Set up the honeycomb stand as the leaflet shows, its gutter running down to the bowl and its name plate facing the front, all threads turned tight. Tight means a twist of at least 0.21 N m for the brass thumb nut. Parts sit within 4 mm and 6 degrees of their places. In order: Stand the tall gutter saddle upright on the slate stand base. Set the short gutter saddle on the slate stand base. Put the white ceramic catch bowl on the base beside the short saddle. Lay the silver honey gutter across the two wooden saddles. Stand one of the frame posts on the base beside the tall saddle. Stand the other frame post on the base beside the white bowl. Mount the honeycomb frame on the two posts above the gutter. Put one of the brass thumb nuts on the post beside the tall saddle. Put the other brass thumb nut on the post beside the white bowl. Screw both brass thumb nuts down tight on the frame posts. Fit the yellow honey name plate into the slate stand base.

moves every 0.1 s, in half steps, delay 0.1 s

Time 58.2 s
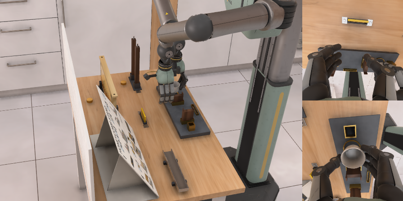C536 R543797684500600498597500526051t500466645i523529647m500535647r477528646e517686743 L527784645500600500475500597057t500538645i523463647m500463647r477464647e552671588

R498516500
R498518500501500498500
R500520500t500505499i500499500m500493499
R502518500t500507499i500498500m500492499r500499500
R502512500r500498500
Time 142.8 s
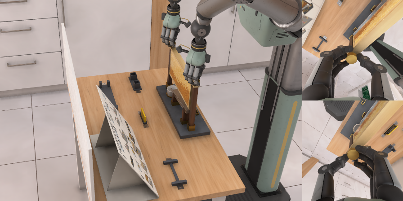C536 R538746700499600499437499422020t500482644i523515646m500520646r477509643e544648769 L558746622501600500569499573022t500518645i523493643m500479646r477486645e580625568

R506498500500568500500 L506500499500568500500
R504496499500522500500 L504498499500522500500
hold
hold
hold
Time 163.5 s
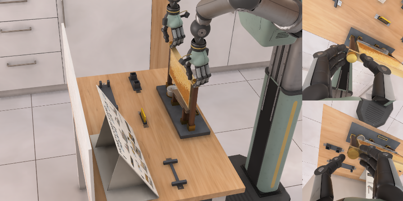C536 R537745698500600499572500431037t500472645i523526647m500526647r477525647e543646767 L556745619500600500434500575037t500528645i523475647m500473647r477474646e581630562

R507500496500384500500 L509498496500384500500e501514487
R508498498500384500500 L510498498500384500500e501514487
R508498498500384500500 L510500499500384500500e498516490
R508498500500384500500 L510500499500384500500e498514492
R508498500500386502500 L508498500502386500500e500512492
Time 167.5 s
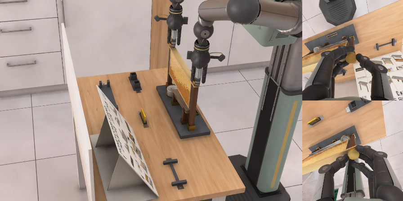C536 R540746698500600499519501598021t500483644i523516646m500522648r477503642e543643765 L560746619501600501472501404022t500517643i523495642m500477646r477485646e580638557

R497498497500616500500 L497498495500614500500
R498498499500616500500e498506499 L497498497500614500500
R498498500502616500500 L495498497500616502500e502486510
R496498501502616500500 L496498499500618502500
R496498501500616500500e499508502 L496498501500616502500
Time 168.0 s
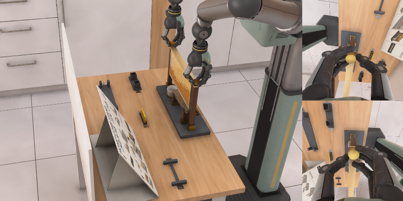C536 R539746697500600500596500527021t500483644i523516646m500522648r477503642e543644765 L558746618501600501402501482022t500516643i523497642m500477646r477485646e581635558

R497498503500616502500 L499498502500616502500
R499498504500614502500 L499498502500614502500e498484517
R499498504500616500500 L499498504500614500500
R501498506500616500500e503502503 L499498504500614500500
R501498506502616500500 L500498506500616502500
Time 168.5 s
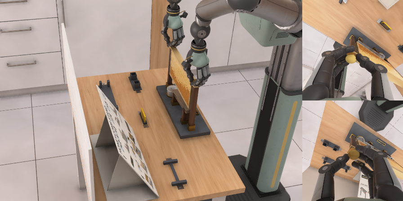C536 R537746698500600499567499426021t500483644i523516646m500522648r477503642e543647767 L557746619501600500439500580022t500516643i523497642m500477646r477485646e580631562

R503498503502614500500 L501498506500614502500e498484517
R505498503500616500500 L505498505500616502500t500482492m500517494
R505498505500614502500 L506498507502614501500e501484518
R507498504502616500500 L506498507502616500500
R509498502500616500500e500504502 L507498504500616500500
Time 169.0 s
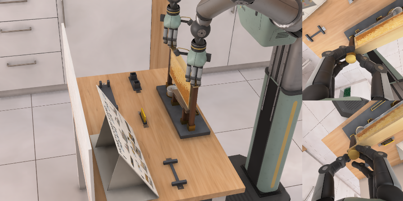C536 R537746700500600500465499406021t500483644i523516646m500522648r477503642e544649769 L557746621500600500543499590022t500516643i523497642m500477646r477485646e580626567

R509498502500616500500 L509498502500614500500
R508498500500608500500 L511498501500608500500
R506498499502566500500 L508498500500566500500
R504498499502524500500t500522490i500486495m500479493 L504498499500522500500
Rt500519491i500488495m500480493r500501500
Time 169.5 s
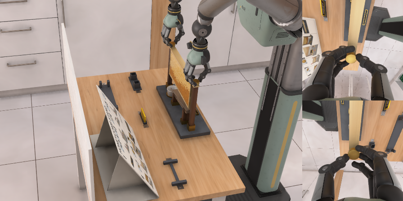C536 R538746701500600500406500465021t500483644i523516646m500522648r477503642e544651770 L558746622501600500596499528022t500517643i523497642m500477646r477486646e580623570

Rt500514494i500490496m500483494r500504501
Rt500511496i500493497m500487496r500503501 Lt500486494m500513496r500512495
Rt500504499i500497499m500496499r500500501 Lt500495498m500505499r500504499
Rt500501500i500501500m500501500r500498499 Lt500501500m500499500r500499500
Rt500500499r500498499 Li500499500
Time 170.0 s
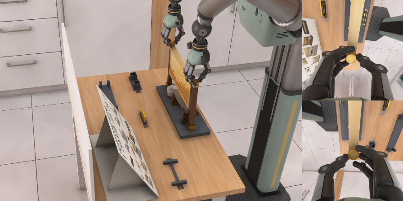C536 R538746700500600500406500465023t500482645i523516646m500522648r477505643e544651770 L558746622501600500596499528024t500518644i523497642m500477646r477485647e580623570

Rt500500499m500501500r500500499 Li500498500m500499500r500499500
Rt500499499i500501500r500501500 Lt500500499m500499500
Rt500498500i500503500m500503500r500504501 L502498500t500502500i500496501m500497500r500497500
Rt500493500i500507500m500506499r500511502 Lt500508500i500488502m500493499r500491499
Rt500490500i500509500m500506499r500518503 Lt500510501i500483504m500495500r500488500
Rt500493500i500506500m500502499r500516503 Lt500507501i500485504m500497500r500492500
Rm500499500r500512502 Lt500503501i500489503m500501501r500497501
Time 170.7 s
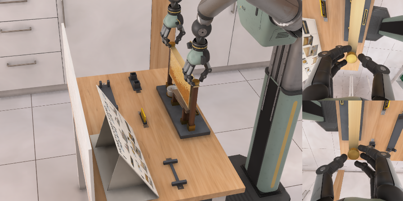C536 R538746700500600500406500465035t500476645i523524647m500528647r477514644e544651770 L558746622501600500596499528037t500524644i523486644m500470646r477477646e580623570

Rt500499500m500497500 Lm500502500
R503498497500492500500e499492496 L501498498500494502500m500503500r500501500
R501494498500454500500e501490496 L500494498500456502500i500498500m500503500e503500495
R498490499500414500500 L498492499502414500500m500503500
R497492497498396500500e500492494 L495494497502396500500
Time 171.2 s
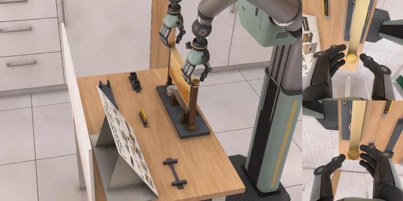C536 R538746700500600500413500451037t500472645i523526647m500527647r477525646e544649769 L558745622500600500591500542038t500528645i523475647m500472647r477474647e581623570

R497496495498394500500e499492494 L497498495500392500500
R499498494500394500500 L499500494500390498500
R500500494500392500500 L499500494500390498500e497516488
R500498494500390500500 L500498492500392500500
R500498494500390502500e496490491 L502498491498392500500
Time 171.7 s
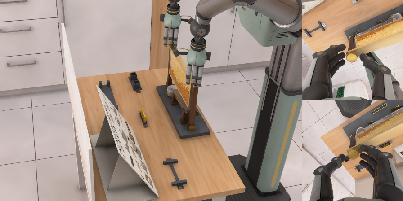C536 R537745699500600499494500400037t500472645i523526647m500526647r477525646e544648768 L556745621501600501512499599036t500528645i523474646m500474647r477474647e580627566

R502498493498394500500 L504500493500392500500
R505498495500392500500e498492490 L504500493500390500500e500514485
R507498494500392500500 L506500492500390500500
R507498494500392500500e496494491 L507498494500390500500
R507500496500392500500e496494493 L507498496500392500500
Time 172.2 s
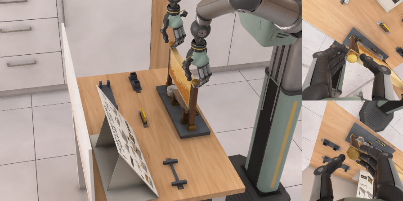C536 R537745698500600500583500444037t500472645i523526647m500526647r477525646e543646766 L557745619500600501420500560036t500528645i523474646m500474647r477474647e581631561

R507498496500390500500e498488492 L509498496500390498500
R508498498498392500500e501492496 L510500499500390498500
R508498500498392500500e502496500 L510500499500390500500
R508498500500392500500e500496498 L511498501500392500500
R509498502500394500500e501492496 L509498502500392498500
